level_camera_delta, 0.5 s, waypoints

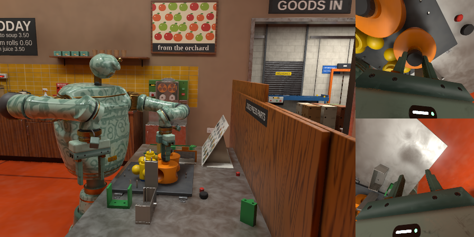R -261 318 745, -1 100 -1, -76 -1 -65, 54. L -54 402 1214, 1 100 0, 51 0 -86, 39. Base. Camera 1418, 0 17 99, 100 -2 0

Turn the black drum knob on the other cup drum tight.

R500500500 L500500500501625501461 B500500500
